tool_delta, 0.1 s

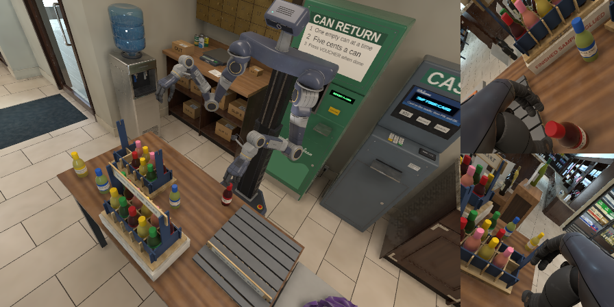R -260 669 1098, -16 97 -18, -64 -24 -73, 38, tips 15 20 124, 24 73 125, 7 74 125, -10 40 66, -21 39 60. L 135 834 716, 1 100 0, 64 0 77, 39, tips 15 -20 124, 24 -74 125, 6 -74 125, -10 -40 66, -21 -39 60. Base. Camera 1013, 11 67 73, 99 -15 0

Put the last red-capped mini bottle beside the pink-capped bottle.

R499497498500500500501t500500500m500500500r500500499l500500500 L501500503501501500501t500500500i500500500m500500500r500500500l500500500 B500500500
